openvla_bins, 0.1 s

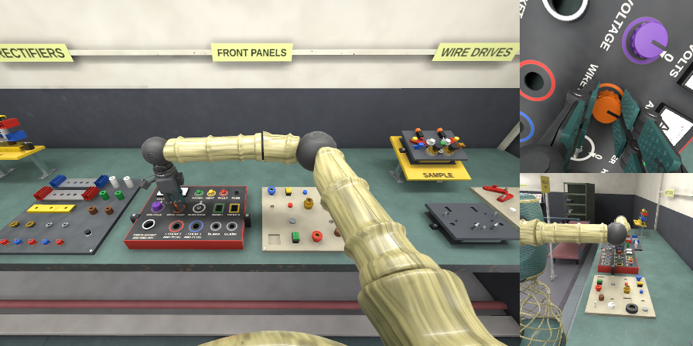R -316 114 768, 0 79 62, -23 -60 77, 27. Base. Head -12 38. Camera 1439, 0 -79 -61

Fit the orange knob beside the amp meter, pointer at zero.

128 131 131 128 128 128 0 128 128 128 128 128
